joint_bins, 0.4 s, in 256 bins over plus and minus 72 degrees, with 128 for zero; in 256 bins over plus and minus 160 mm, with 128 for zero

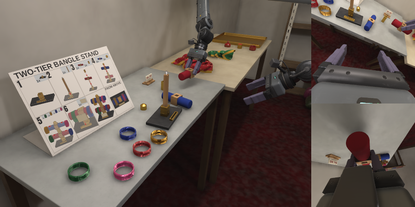R joints 23 71 -81 119 2 -36 -111, 364 -271 82, 55 20 -81, -34 94 0, 44. L joints -10 46 -20 112 -37 -9 -140, 403 158 139, 45 -68 -58, -77 -62 15, 94. Torso joints 577. Base. Camera 1122 706 532, -43 -77 -47, -88 48 1

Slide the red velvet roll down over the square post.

145 135 138 145 93 123 150 92 128 128 128 128 128 128 128 255 128 128 128 128
